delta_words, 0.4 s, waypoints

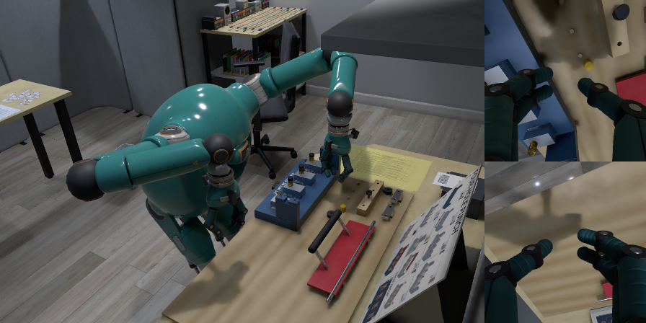R -91 708 845, -1 100 0, 77 1 63, 28, tips 0 -23 145, 12 22 146, -12 21 146. L 235 734 1101, 0 100 0, 53 0 -85, 28, tips 0 23 145, 12 -22 147, -12 -22 147. Base. Camera 852, -4 52 86, 100 7 0

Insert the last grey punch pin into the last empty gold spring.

R right 0 tipaway 0 open 1t500500500i500500500m500500500 L right 103 down 27 near 18 ccw 5 open 1t500500500i500500500m500500500 B500500500
